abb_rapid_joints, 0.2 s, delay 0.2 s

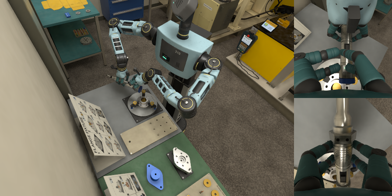R joints 50 76 -69 137 -111 84 42, 323 -249 114, 1 -1 -100, -95 -32 -1, 30, tips 18 -23 130, 19 23 130, -19 23 130, -19 -24 130. L joints 76 15 -101 123 -144 52 -37, 308 -166 169, 23 -68 -70, -95 -32 0, 0, tips 1 0 132, 19 -13 105, -19 -12 105, -19 12 105. Torso joints 803. Base. Camera 845 428 1079, -45 -38 -81, -69 72 5
T_ROB_R: MoveAbsJ [49.8,75.9,-69.3,137.4,-110.7,84.5,42.3], vmax, fine, tool0;
T_ROB_R: g_MoveTo 30.5;
T_ROB_R: Set_thumb [18.4,-23.4,130.4];
T_ROB_R: Set_index [18.6,23.3,130.0];
T_ROB_R: Set_middle [-18.6,23.5,130.1];
T_ROB_R: Set_ring [-18.6,-23.6,130.3];
T_ROB_L: MoveAbsJ [76.5,14.7,-101.2,122.8,-143.9,52.0,-37.3], vmax, fine, tool0;
T_ROB_L: g_MoveTo 0.0;
T_ROB_L: Set_thumb [1.2,-0.2,132.3];
T_ROB_L: Set_index [18.6,-13.0,105.3];
T_ROB_L: Set_middle [-18.6,-12.3,105.2];
T_ROB_L: Set_ring [-18.6,12.3,105.2];
Set_torso [803.3];
Set_base [0.0,0.0,0.0];

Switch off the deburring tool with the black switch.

T_ROB_R: MoveAbsJ [49.9,76.1,-69.1,137.5,-110.0,84.4,41.9], vmax, fine, tool0;
T_ROB_R: g_MoveTo 15.4;
T_ROB_R: Set_thumb [17.9,-1.0,122.8];
T_ROB_R: Set_index [19.6,-10.7,113.9];
T_ROB_R: Set_middle [-17.6,-10.9,112.1];
T_ROB_R: Set_ring [-17.6,12.2,111.3];
T_ROB_L: MoveAbsJ [74.3,7.7,-101.2,116.4,-145.6,52.6,-36.4], vmax, fine, tool0;
T_ROB_L: Set_thumb [0.9,0.0,132.2];
T_ROB_L: Set_index [18.6,-12.8,105.2];
T_ROB_L: Set_middle [-18.6,-12.4,105.1];
T_ROB_L: Set_ring [-18.6,12.4,105.1];
Set_base [-0.1,0.0,0.0];
